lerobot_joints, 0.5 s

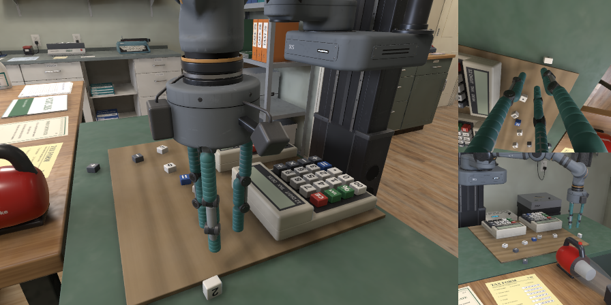R joints -6 -42 75 43 -20 74 61, 553 394 73, -2 0 -100, 56 83 -1, 40. Torso joints 886. Camera 663 676 328, -37 -83 -43, -91 41 0
{"j1.pos": -5.6, "j2.pos": -42.3, "j3.pos": 74.6, "j4.pos": 43.1, "j5.pos": -19.8, "j6.pos": 73.9, "j7.pos": 60.8, "grip.pos": 31, "t1.pos": 885.8}

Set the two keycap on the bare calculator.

{"j1.pos": -20.7, "j2.pos": -23.7, "j3.pos": 84.3, "j4.pos": 26.2, "j5.pos": -22.8, "j6.pos": 81.6, "j7.pos": 75.6, "grip.pos": 31, "t1.pos": 885.2}
